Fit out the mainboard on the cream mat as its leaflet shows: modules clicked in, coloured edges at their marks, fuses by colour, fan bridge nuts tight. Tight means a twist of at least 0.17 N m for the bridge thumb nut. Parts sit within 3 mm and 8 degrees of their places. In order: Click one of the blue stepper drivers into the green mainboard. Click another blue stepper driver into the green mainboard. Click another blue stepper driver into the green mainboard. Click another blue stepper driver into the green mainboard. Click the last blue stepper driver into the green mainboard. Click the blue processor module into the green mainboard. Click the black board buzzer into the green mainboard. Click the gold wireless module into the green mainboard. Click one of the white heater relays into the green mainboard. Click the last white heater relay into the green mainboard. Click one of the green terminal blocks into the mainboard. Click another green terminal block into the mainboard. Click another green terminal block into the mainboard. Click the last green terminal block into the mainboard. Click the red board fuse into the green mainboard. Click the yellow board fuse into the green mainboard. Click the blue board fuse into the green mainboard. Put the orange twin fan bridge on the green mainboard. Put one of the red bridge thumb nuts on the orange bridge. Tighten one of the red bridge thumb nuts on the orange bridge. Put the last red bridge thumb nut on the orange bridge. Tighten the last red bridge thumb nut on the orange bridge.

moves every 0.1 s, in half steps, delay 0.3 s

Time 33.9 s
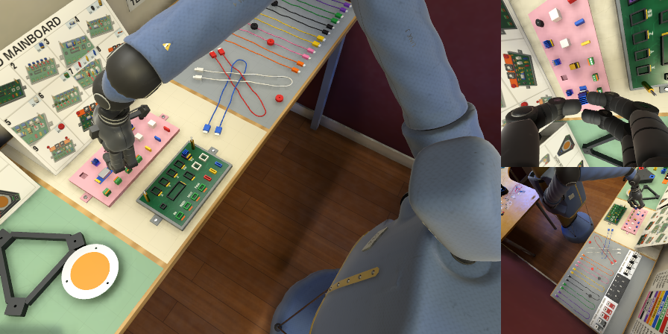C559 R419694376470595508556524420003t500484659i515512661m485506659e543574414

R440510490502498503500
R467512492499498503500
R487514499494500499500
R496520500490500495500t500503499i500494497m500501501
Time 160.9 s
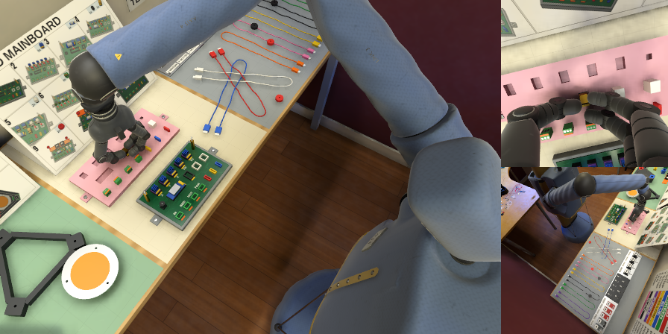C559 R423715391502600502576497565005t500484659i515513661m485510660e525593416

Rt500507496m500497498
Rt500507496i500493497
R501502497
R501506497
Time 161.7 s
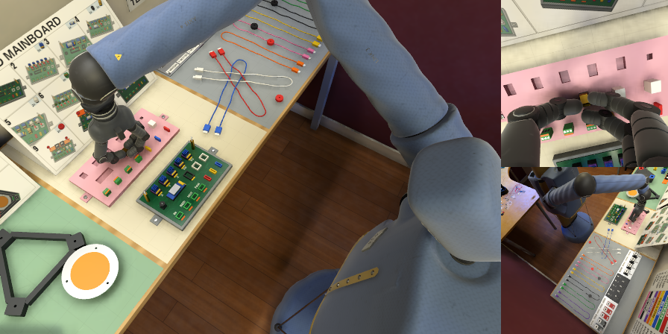C559 R423716391502600502576497565002t500485659i515514661m485506657e525593416

R555452475
R579462465501500502500e554464523
R595474460e560466528
R600484456i500491495
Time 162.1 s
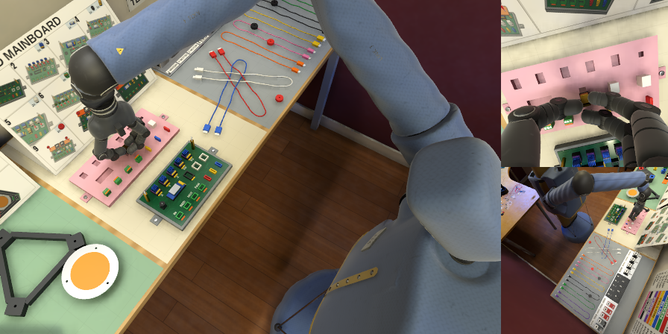C559 R426710390502600502576497565002t500486659i515514662m485506657e528589416

R602494455
R602502455
R594510458502500499500e538492526
R579518465e526498519
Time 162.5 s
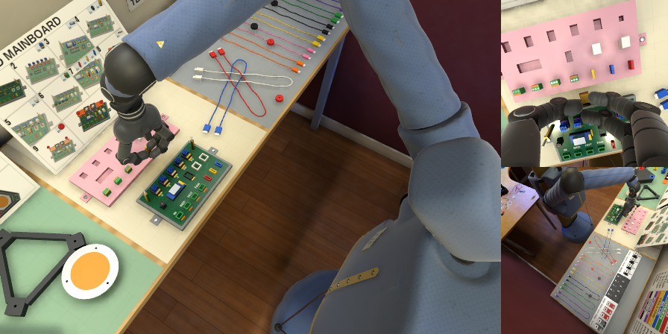C559 R444704382501600503576498565002t500486659i515514661m485506657e541582422

R557522474e512506516
R529524486e500514514
R508518495e492512510
R501508497
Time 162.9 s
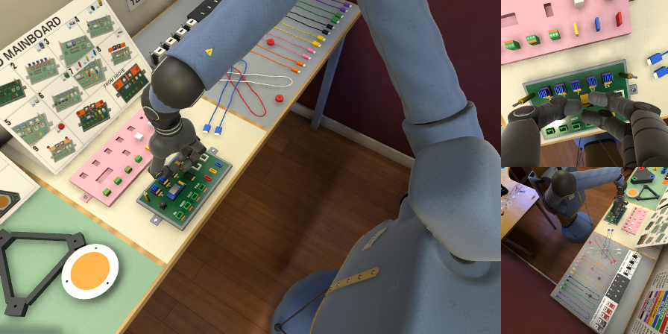C559 R463706374500600504576498565002t500486659i515514661m485506657e550579428

hold
hold
hold
R499502498502500496500
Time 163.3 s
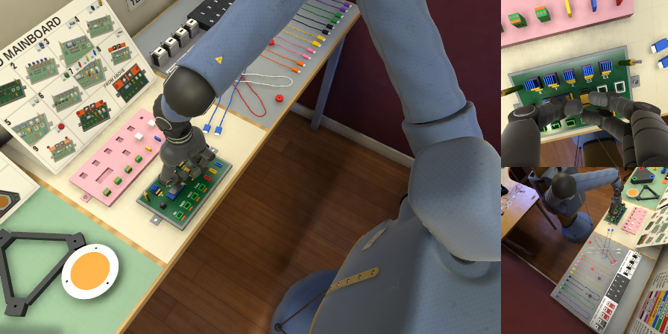C559 R467710372501600503576497565002t500486659i515514661m485506657e550581429

R499504498505502492500
R499506498506502494500
R500504500
R502502499
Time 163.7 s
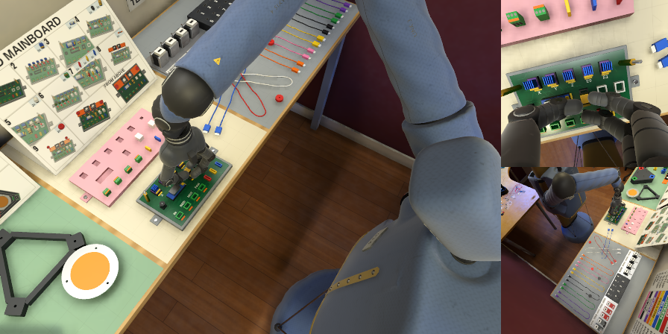C559 R467710372503600504576495565002t500486659i515514661m485506657e549581429

R502502499
R502504499
hold
hold
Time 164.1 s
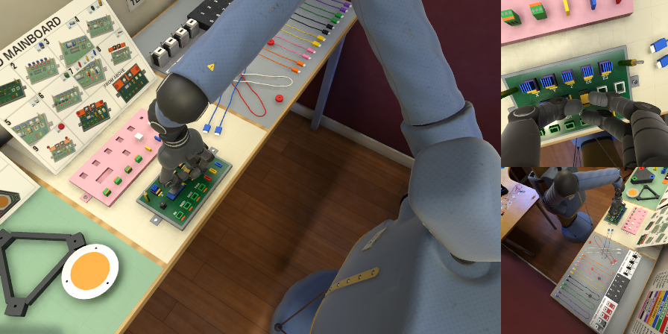C559 R467711373505600506576493564002t500486659i515514661m485506657e547580426

R501498497t500505497
R501494497
R502496499505498504500
R502498499510494508500
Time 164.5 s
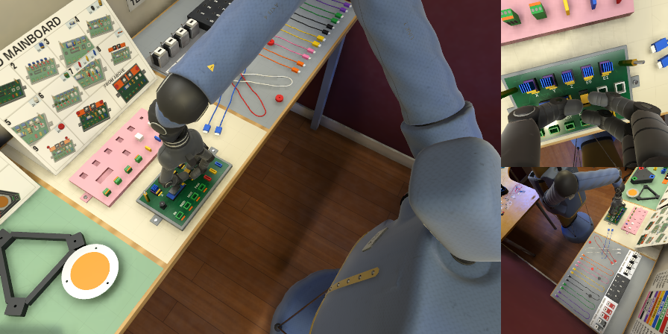C559 R467712373505600506576493564002t500486659i515514661m485506657e546581426

hold
R501500497504498502500
R499502498
R501502497
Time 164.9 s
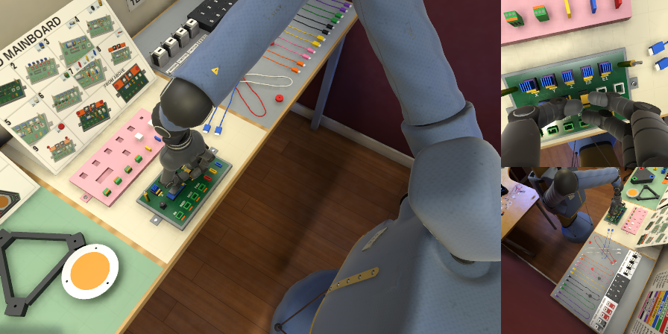C559 R467711373501599510575492566002t500486659i515514661m485506657e547579425

R501502497
R502502499
hold
hold
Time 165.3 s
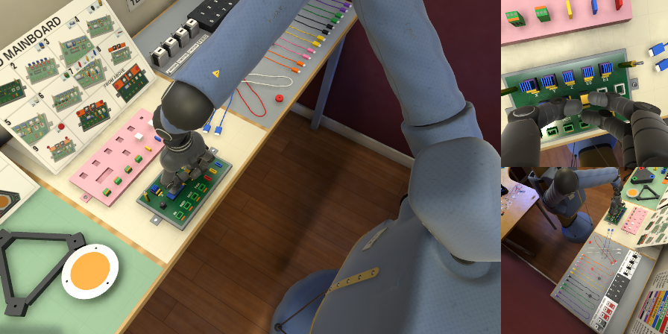C559 R467712373501599511575492566002t500486659i515514661m485506657e546579424

hold
R501494497
R501490497
R501488497
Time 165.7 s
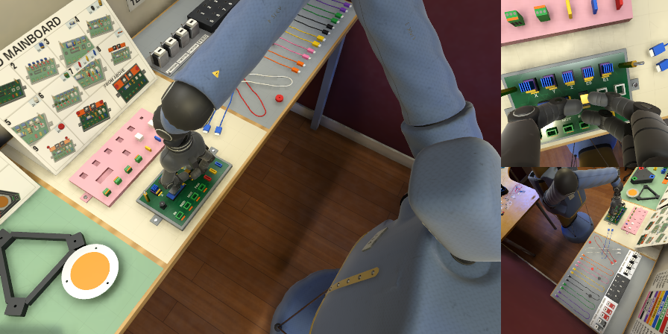C559 R467712373501599511575492566002t500486659i515514661m485506657e546579424

R501488497
hold
hold
hold
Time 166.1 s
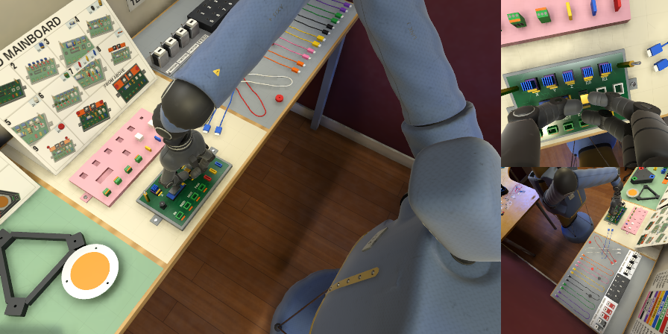C559 R467711373501599511575492566002t500486659i515514661m485506657e547579424

R501500497513498518500
R501502497525494532500e511472472
R502500496519494526500
R502502496
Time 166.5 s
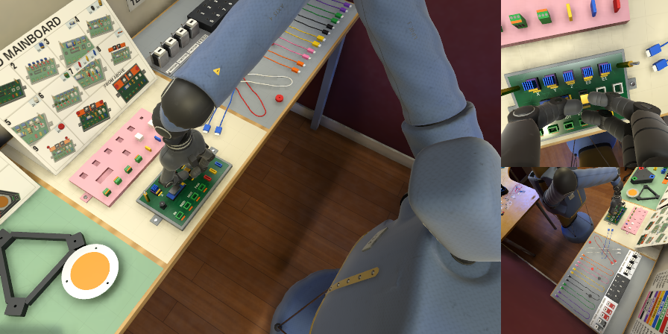C559 R467710373500599512575492566002t500486659i515514661m485506657e547578424

R500506500501500502500t500505498i500491495
R500506500
R501502497
R501502497
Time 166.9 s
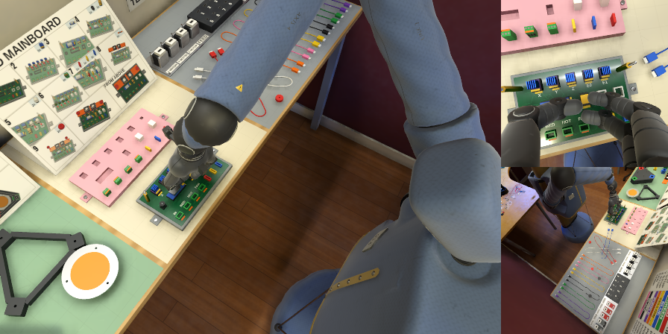C559 R467711373485596522574496568002t500486659i515514661m485506657e549574420

hold
R500502500
hold
hold
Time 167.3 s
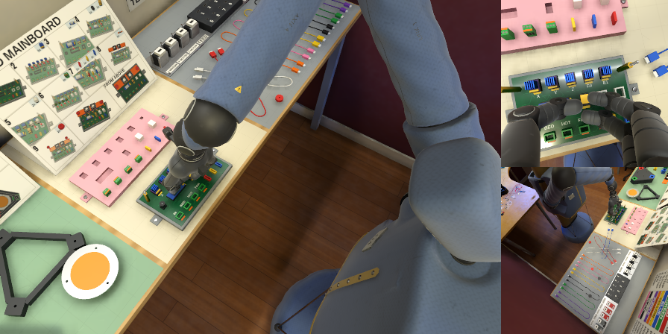C559 R467712373485596522574496567002t500485659i515514661m485506657e548575420

R502504499t500507497i500490495m500499500
R502506499t500509495i500488493m500498499
R502508499m500497499
R502510499
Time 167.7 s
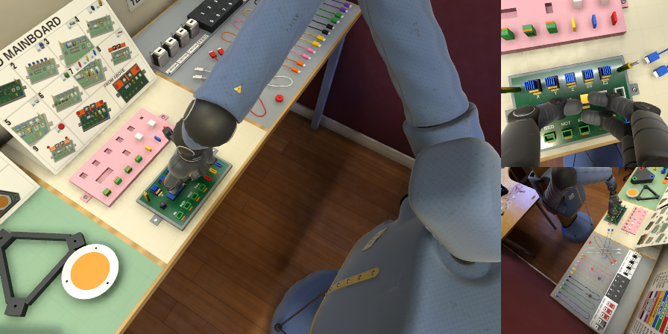C559 R467712373485596522574496567002t500485659i515514661m485506657e548575420

R502514499
R500516500
Rt500510495i500489496
hold
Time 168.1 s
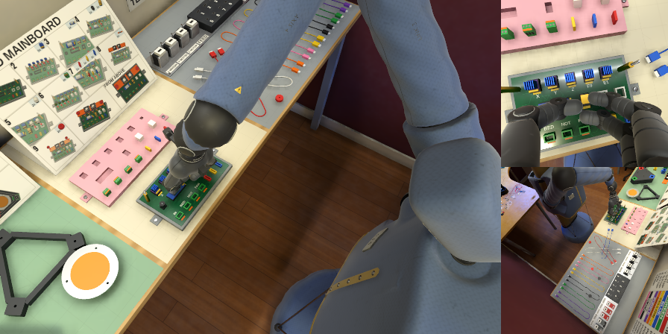C559 R467713373485596522574496567000t500486659i515515660m485503657e548575420

R503514501
hold
hold
R503508501
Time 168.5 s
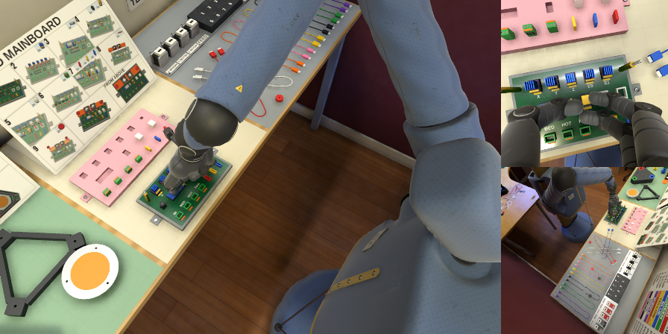C559 R466713373484596521574498567000t500487658i515515661m485503656e548576421

R503504498
R503502498
R502498499t500507496i500491496
Rt500502499i500497499
Rt500499500i500501500m500501500
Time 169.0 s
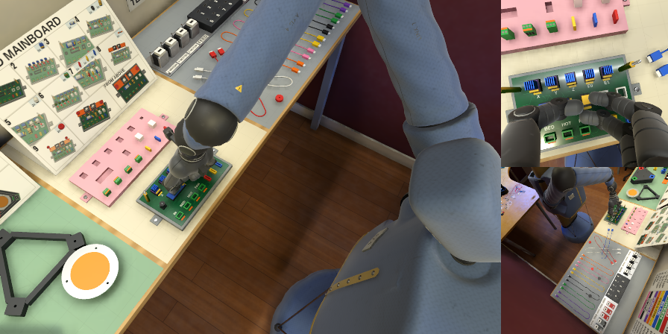C559 R466713373484596521574497567000t500487658i515515661m485503656e548576421

Rt500497500i500502500m500502500
R502500499t500496500i500504500m500504500
Rt500495500i500505500m500505500
Rt500493500i500506499m500514502
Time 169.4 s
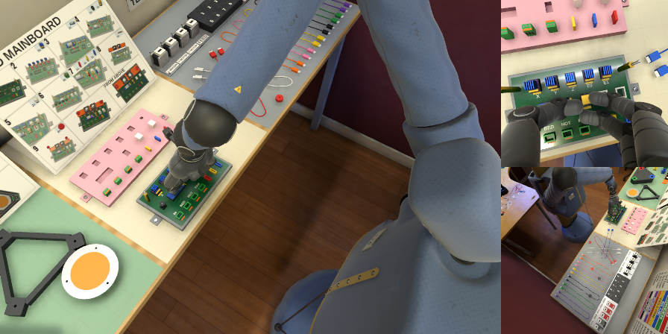C559 R467713373485596522574496567001t500486658i515516661m485503656e548575421

Rt500494501i500502499m500513503
Rt500495501i500498499m500509503
hold
R501498497t500497501
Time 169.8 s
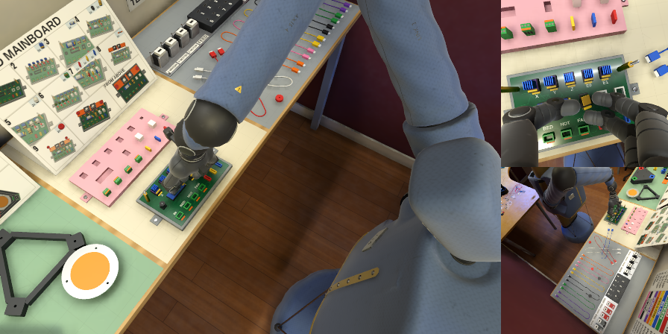C559 R467713373485596522574496567014t500481658i515521661m485513657e548575421

R501492497
R501486497
R501476497t500502500
R501472497t500503500e513486494
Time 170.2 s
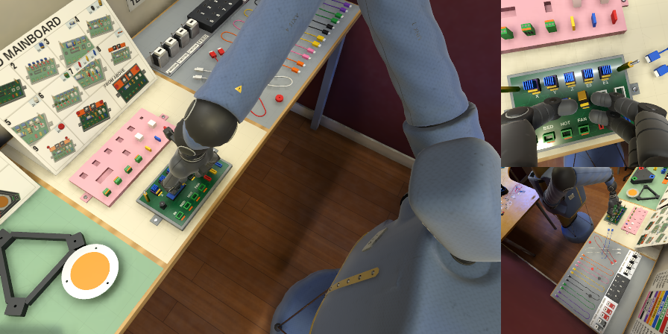C559 R467712373485596522574496567018t500478658i515519660m485518659e548575421

R501480497t500503500
hold
hold
R497494499494500494500
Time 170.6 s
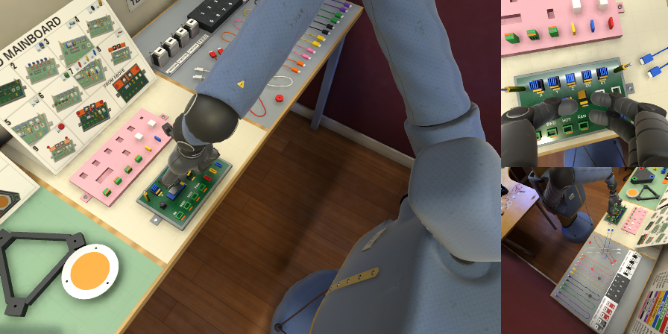C559 R467708373485596522574496567017t500479659i515519660m485518659e550573420

R496490500487502487500
R494488501478504476500
R490490504472504466500
R489492505466506460500
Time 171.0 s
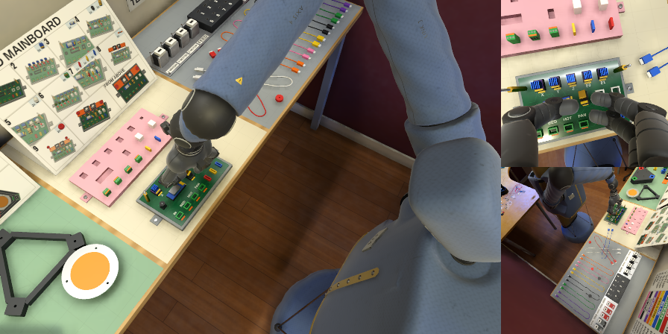C559 R467707373488597519574496567016t500480659i515519660m485518659e551573420

R489496505462506458500e462550526
R489500505462506458500e456550516
R489504502465506463500e449548506
R492506503473504472500
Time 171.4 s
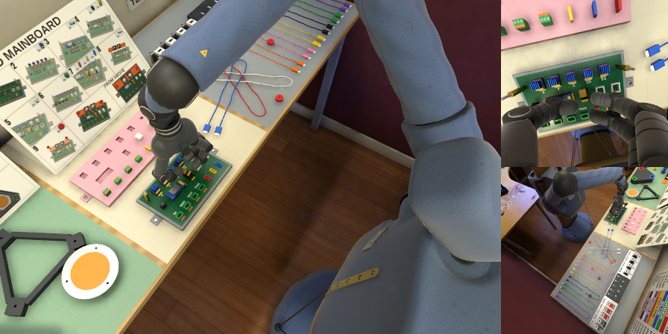C559 R465706374512599497575492566016t500480659i515519660m485518659e548580427

R496506500483502480500
hold
R501500497498500497500
hold
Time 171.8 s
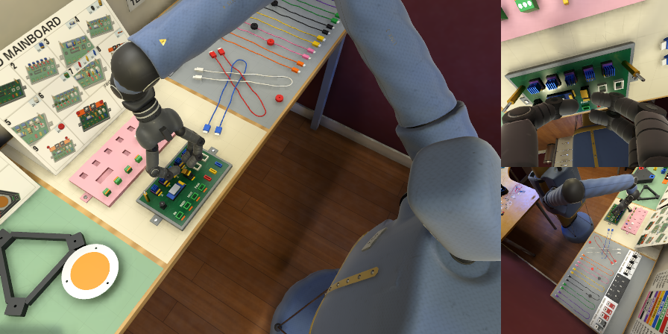C559 R464706374535590474575490566016t500480659i515519660m485518659e540589429

hold
R502504499499502498500
R503510498497502495500
R505514497
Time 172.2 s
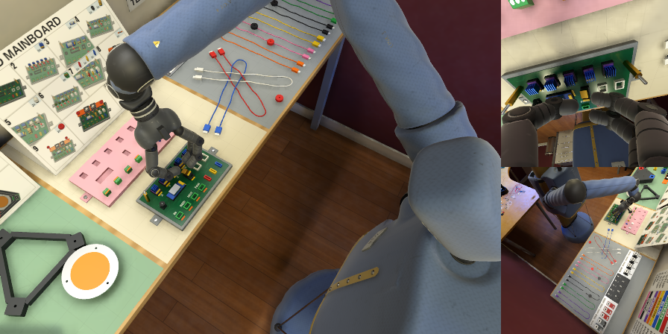C559 R464707374537588472575489566016t500480659i515519660m485518659e537591428

R506514494
R506510494
R504506495
R502502496
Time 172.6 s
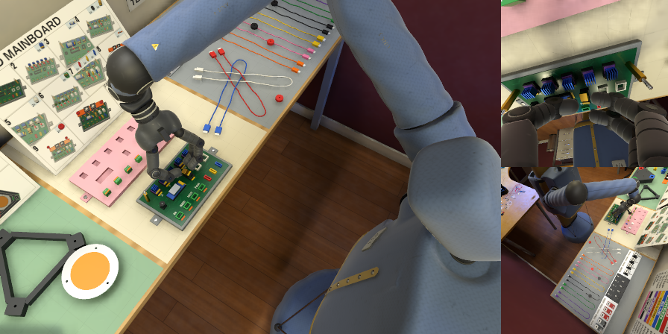C559 R465709374539587470575489565016t500480659i515519660m485518659e536593429

R502500496
Rt500504500i500496500m500497501
Rt500505500i500495500m500496501
Ri500495500m500495500
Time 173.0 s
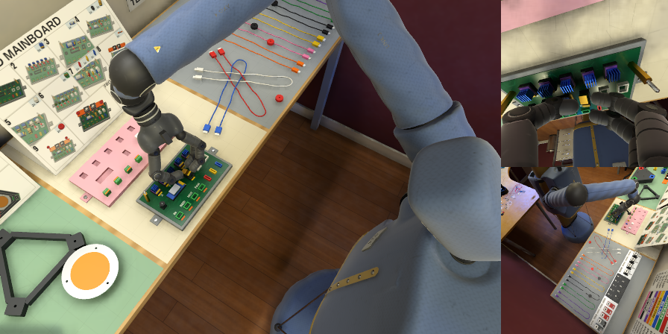C559 R465711374539587470575489565016t500480659i515519660m485518659e536594430

Rt500504500i500495500m500495500
Rt500503500i500495500m500495500
Rt500499500i500500499m500495500
Ri500500499m500495500
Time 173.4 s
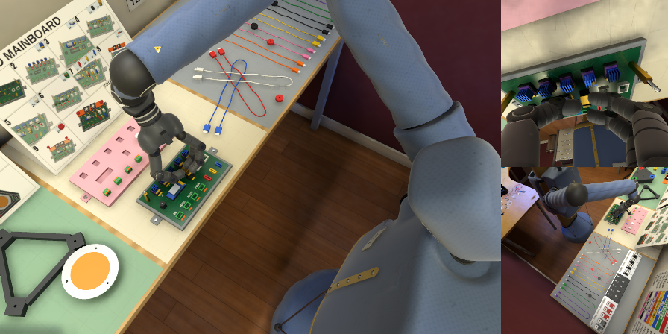C559 R465711374539587470575489565007t500484659i515514660m485514660e536594431

Rt500503498i500497498m500499499
Rt500506497i500494498m500498498
Rt500508496i500492497m500497497
hold
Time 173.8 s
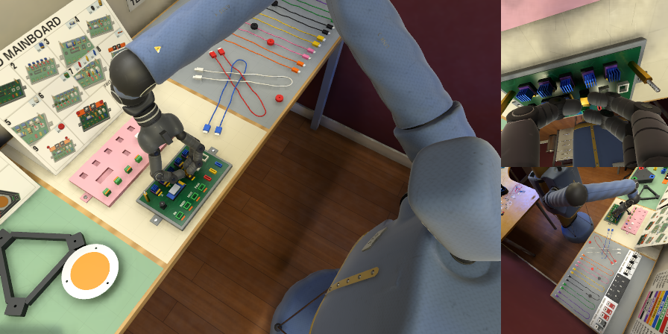C559 R465711374539587470575489565004t500484659i515514660m485508660e536594431

Ri500491496
Rt500507496i500490495
Rm500499500
hold
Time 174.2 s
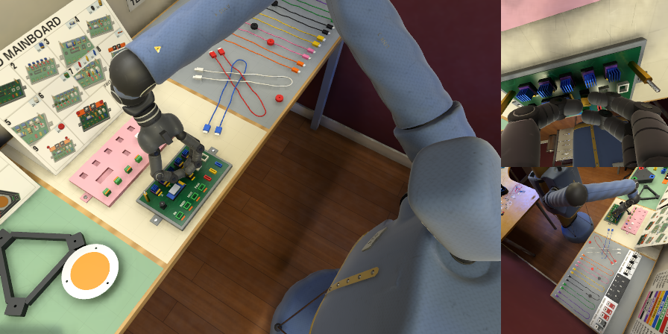C559 R465711374539587470575489565001t500486659i515515661m485505657e536594431

hold
Rt500503498i500495498
Rt500500499i500499500
Rt500498500i500502500m500502500
Rt500497500i500503500m500504500
Rt500496500i500505500m500505500
Rt500496500m500510501
Rt500497500i500502499m500509502
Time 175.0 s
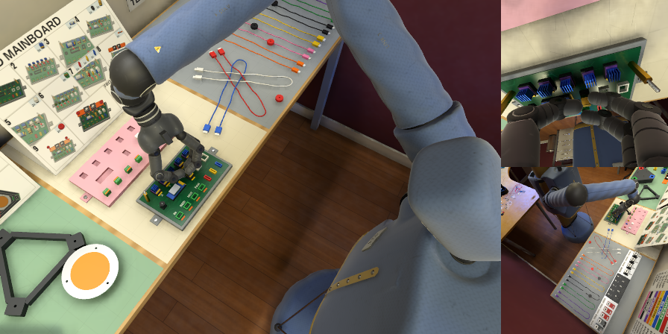C559 R465711374539587470575489565003t500485658i515515661m485506657e536594431

Ri500500499m500507502
hold
Rm500502501
R501498497502500503500
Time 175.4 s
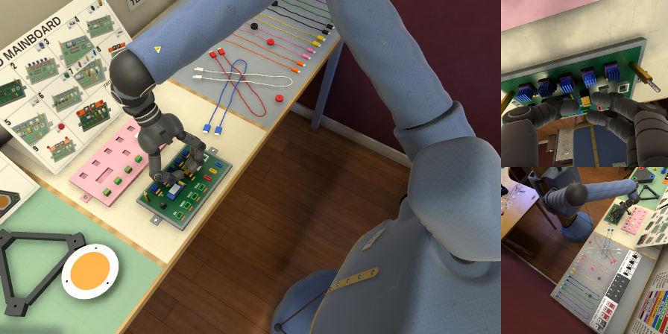C559 R465711374539587470575489565014t500481659i515519661m485515659e536594431

R503496498507502507500
R507494496511502514500
R506492494513502518500
R507494496515502517500
R504496495512502511500
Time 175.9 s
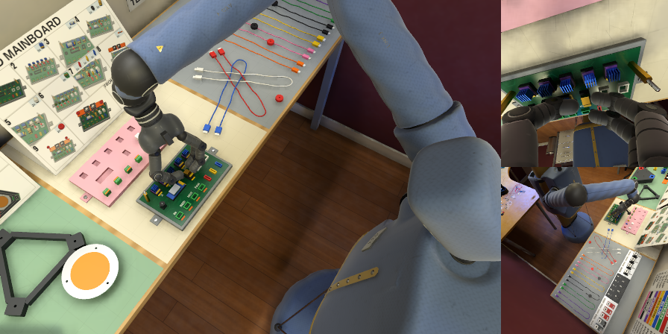C559 R465711374537589472575489565016t500480659i515519660m485518660e537594431

R502498496507502507500
hold
hold
hold
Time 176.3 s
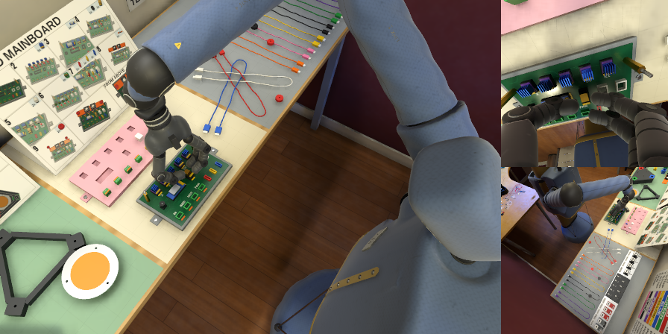C559 R466710373527594480577491563016t500480659i515519660m485518660e542591433

R502500499497498499500
R503504498496498498500t500505500i500496500m500496500
R503504498496498498500i500495500
Rt500505500i500495500m500495500
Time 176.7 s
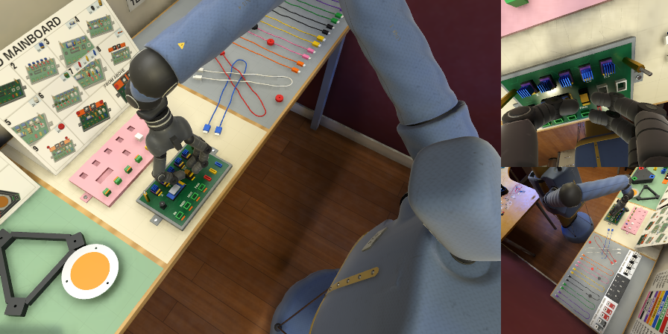C559 R466711373525595481578492562016t500480659i515519660m485518660e543591434

Rt500504500i500495500m500495500
Rt500503500i500495500m500495500
Rt500498499i500500499m500495500
Rt500501499i500498499m500501500
